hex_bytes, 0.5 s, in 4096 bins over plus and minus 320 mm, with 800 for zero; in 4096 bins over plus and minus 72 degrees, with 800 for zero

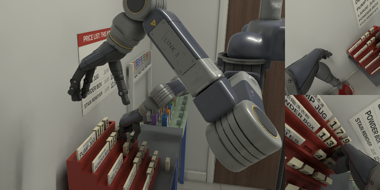R -50 481 984, -2 97 24, -97 -8 23, 3, tips 15 34 124, 16 60 125, 7 44 64, -10 42 57, -21 41 52. L -93 199 628, 0 100 0, 92 0 -39, 96, tips 15 12 123, 21 -106 124, 4 -106 125, -13 -107 122, -28 -104 102. Base. Camera 610, 0 30 96, 100 0 0

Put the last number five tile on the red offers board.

7F28047C8800800800E7C8047D78017FE8258028018008078008008007FE800807800800800800800800000800800800800800800800800800800800800800800800800800800
